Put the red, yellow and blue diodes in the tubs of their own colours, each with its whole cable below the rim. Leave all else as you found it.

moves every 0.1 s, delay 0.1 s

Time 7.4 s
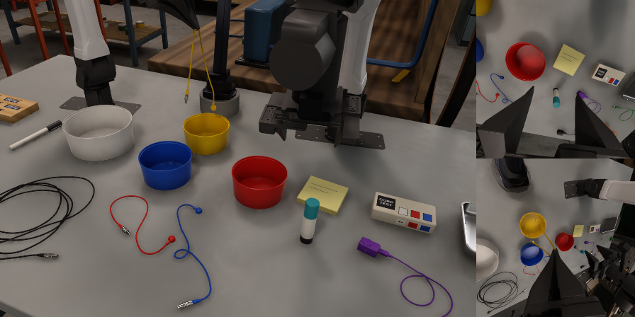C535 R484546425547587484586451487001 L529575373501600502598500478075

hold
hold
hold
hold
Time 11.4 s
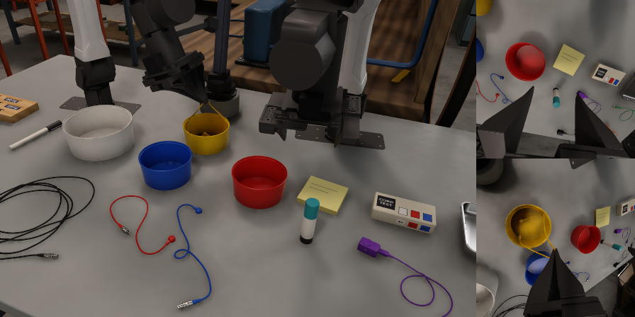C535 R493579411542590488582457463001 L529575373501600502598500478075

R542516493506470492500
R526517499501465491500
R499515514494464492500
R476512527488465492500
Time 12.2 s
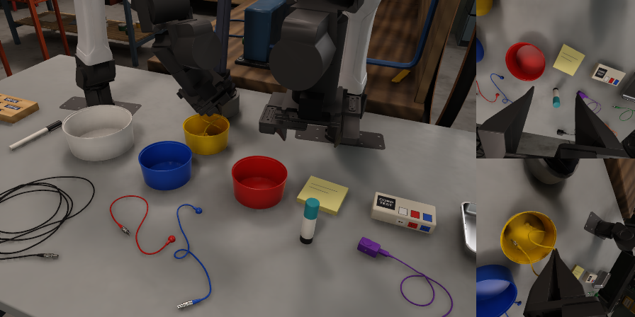C535 R493589425551583522567446550001 L529575373501600502598500478075

R499507526497457504500
R497506514493456500500
R492505502489456494500
R489506496487456489500
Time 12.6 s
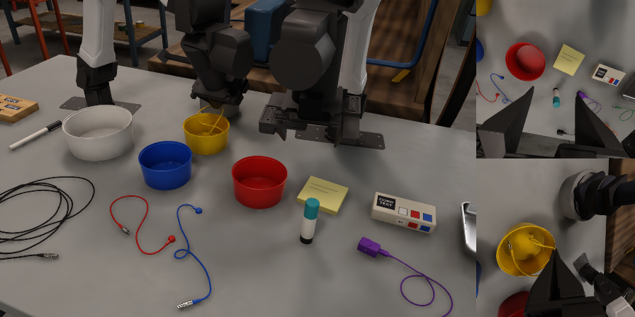C535 R492591432533586539533451581001 L529575373501600502598500478075

R487508495487455487500
R487511496487455487500
R488518500486455489500
R488524502484457494500
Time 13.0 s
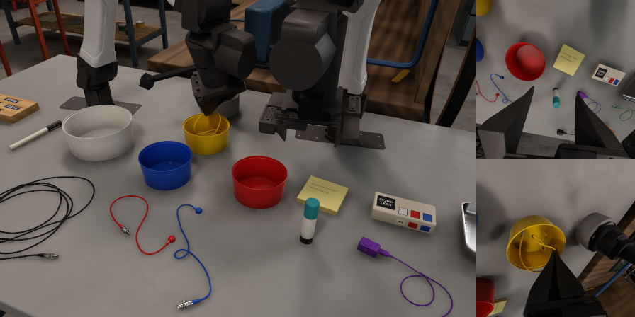C535 R487595430523589540471467590001 L529575373501600502598500478075

R488529490484463506500
R488529476484472516500
R492520479489484514500
R496510490
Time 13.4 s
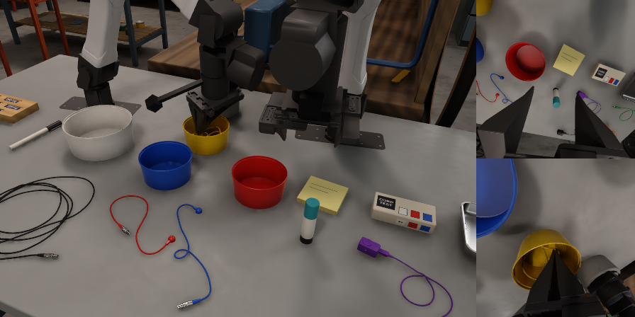C535 R482605425497596527435478573001 L529575373501600502598500478075

hold
R501500500
hold
hold
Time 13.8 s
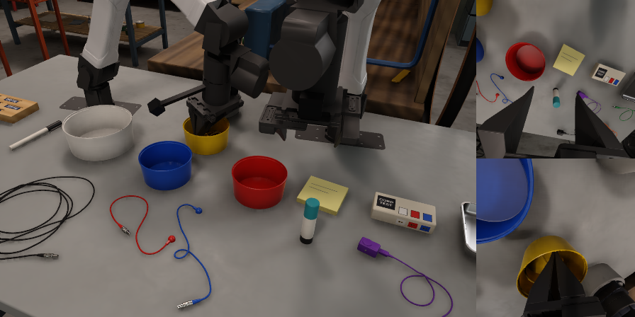C535 R482606424494597525434477571001 L529575373501600502598500478075

hold
hold
R501500499500500501516 L500500500500500500460
L500500500500500500460
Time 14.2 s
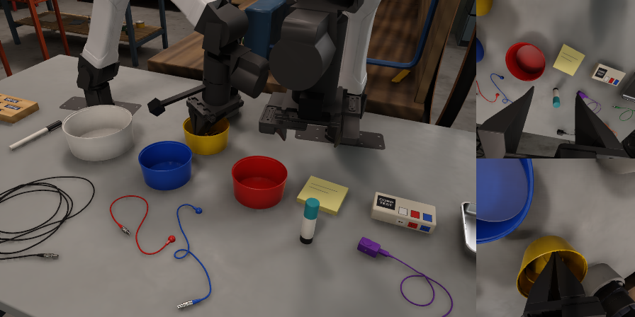C535 R482606424494597525434477571002 L529575373501600502598500478075

L499500500500500500460
R500500500 L500500500500500500468
hold
hold
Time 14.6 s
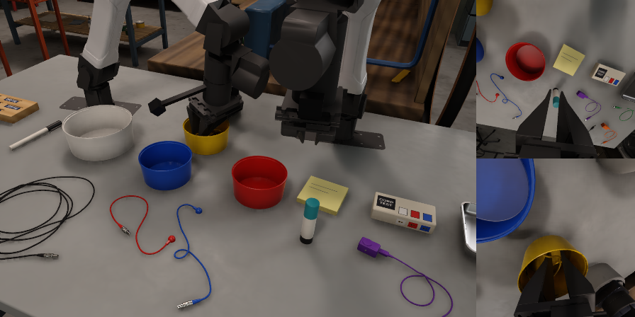C535 R482606424493597525434477571017 L529575373501600502598500479017

R500495500
R500483500
R500468500499500499500
R501455500498500497500
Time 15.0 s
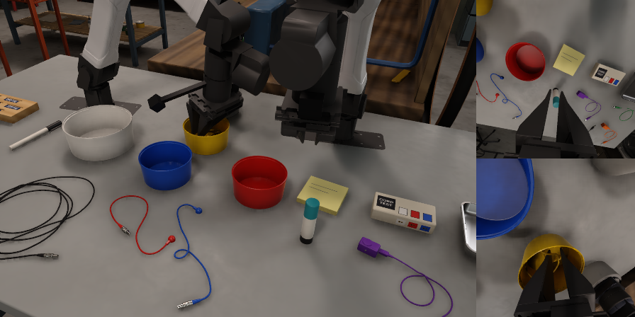C535 R482603424493596525434476571017 L529575373501600502598500478017

R496451500496504496500 L493502500500499500500
R483457501494515496500 L478508500500495501500
R470467503494526498500 L462514499499491501500
R461479502495533499500 L448518499499489501500
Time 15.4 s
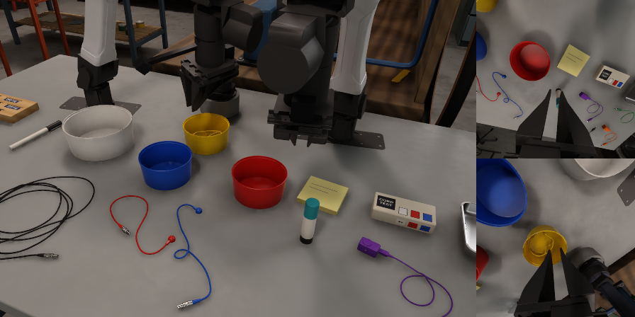C535 R476584424502598519447485583017 L521578373500600501599500484017

R456488502495536501500 L440520499499487501500
R455493503495536502500 L438522500499486501500
R456494503495536501500 L440522500499486501500
R456494503495537501500 L441522500499486501500
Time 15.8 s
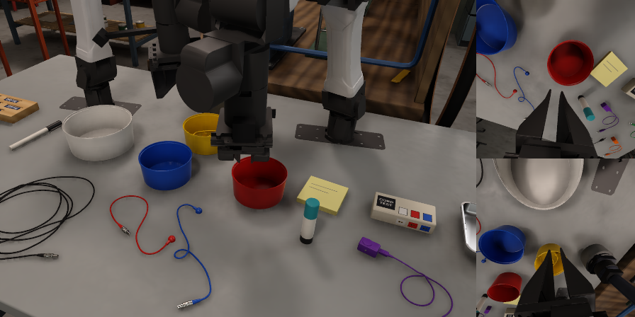C535 R459581425508599510494491599017 L497587373498600499600502503017

R456495503496537501500 L443522500500485501500
R456495503496537501500 L446523501500485501500
R456495502496536501500 L450524501500485500500
R456495502495536501500 L452524502501484500500
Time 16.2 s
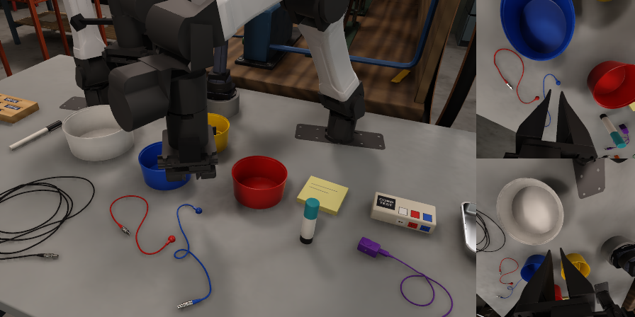C535 R441578426508600499543497590017 L476595373497600498597504524017

R455495503495537501500 L454523501501484500500
R454495503496538501500 L459521501501485500500
R455495503496537501500 L468517501500488500500
R458496504496534501500 L483510501
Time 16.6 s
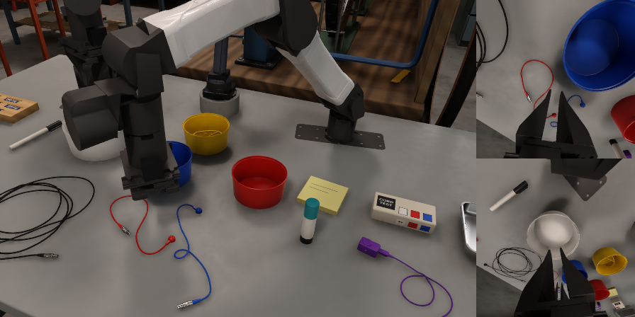C535 R426576427505599490578502562017 L461602373496600498591504541017

R466497505497528501500 L495504501501498499500
R481498503499516501500 L499502501
hold
R498500501
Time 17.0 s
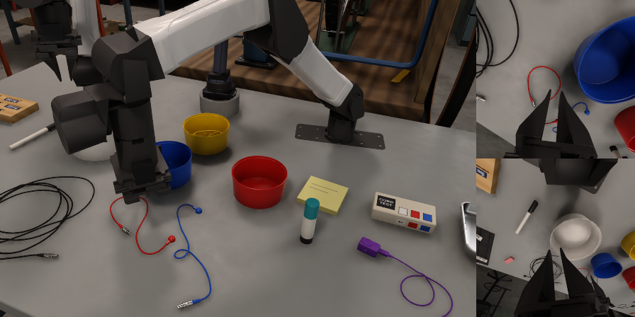C535 R415575428500599486594505535017 L458604373497600498589504545017

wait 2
L503508503
L505513505
L505515505
L502511502
